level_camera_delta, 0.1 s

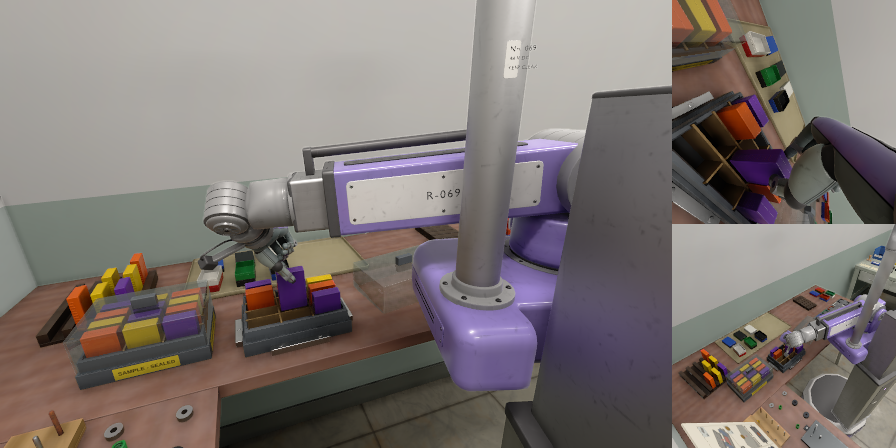R -114 307 590, 49 86 13, -28 1 96, 2, tips 16 31 122, 16 63 122, 7 33 70, -8 29 64, -17 31 56. Base. Camera 441, -2 33 95, 100 5 0

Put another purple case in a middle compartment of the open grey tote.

R500519501500500500498t501509498i501494499m500500500r500500499l500500501 B500500500
